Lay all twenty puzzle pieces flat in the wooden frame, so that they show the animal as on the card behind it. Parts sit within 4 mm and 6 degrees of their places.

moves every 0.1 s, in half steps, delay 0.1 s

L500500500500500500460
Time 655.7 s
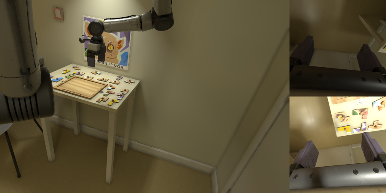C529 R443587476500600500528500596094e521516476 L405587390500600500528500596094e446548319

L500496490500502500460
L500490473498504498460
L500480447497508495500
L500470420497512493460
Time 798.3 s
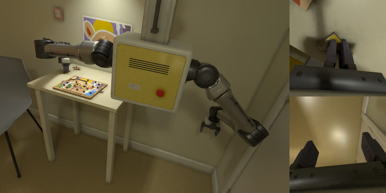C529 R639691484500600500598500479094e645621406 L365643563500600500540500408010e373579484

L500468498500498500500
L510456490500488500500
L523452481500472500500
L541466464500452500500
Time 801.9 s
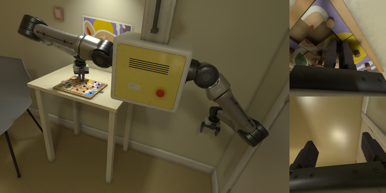C529 R639691484500600500598500479094e645621406 L405642528500600500591500542010e368551470

hold
hold
hold
L500490500
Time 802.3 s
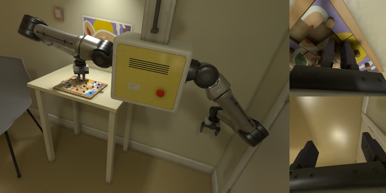C529 R639691484500600500598500479094e645621406 L405642528500600500591500542017e368551470

L500474500
L493462511500506500505
L485460531498516502500
L472470559498532502500
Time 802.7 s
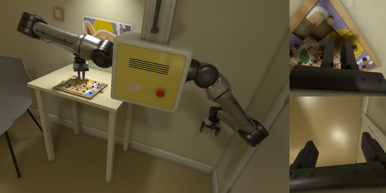C529 R639691484500600500598500479094e645621406 L403635531500600500593500537017e368549469

L457484591500552500500
L448494611500562500500
L445498617500564500500
L445502617500566500500
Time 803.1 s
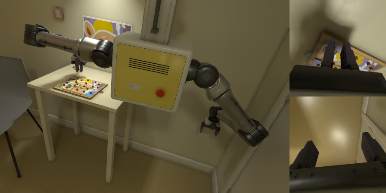C529 R639691484500600500598500479094e645621406 L393632553500600499600500495022e369567478

L445502617502566500500e540604575
L445504615502564502500
L445508613502562502500
L455516596500554502500
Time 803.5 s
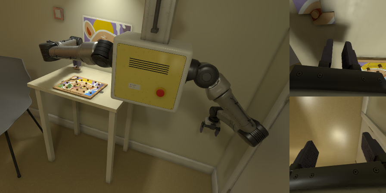C529 R639691484500600500598500479094e645621406 L380633578501600499586499449022e380587496

L470520567502538502500
L484520535502520502500
L491512512501508504500
hold
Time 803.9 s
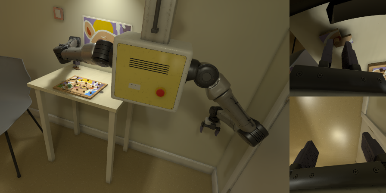C529 R639691484500600500598500479094e645621406 L376637587501600499575499434022e389590507

hold
hold
L498516500
L498530500
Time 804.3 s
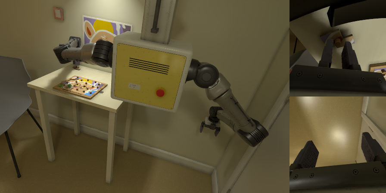C529 R639691484500600500598500479094e645621406 L376638587500600500575500434022e389590507

L500532498
L500522500500500500478
L500512500
hold
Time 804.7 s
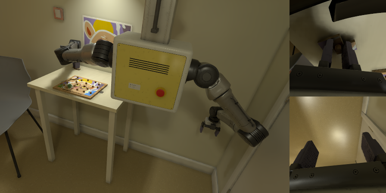C529 R639691484500600500598500479094e645621406 L376643587500600499575500434017e390592507

hold
hold
hold
L500498500
L500484500
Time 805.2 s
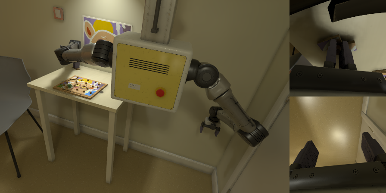C529 R639691484500600500598500479094e645621406 L376643587500600499575500434010e390592507

L500468498500498500500
L504456484500488500500
L508452465500474500500
L513466435500456498500
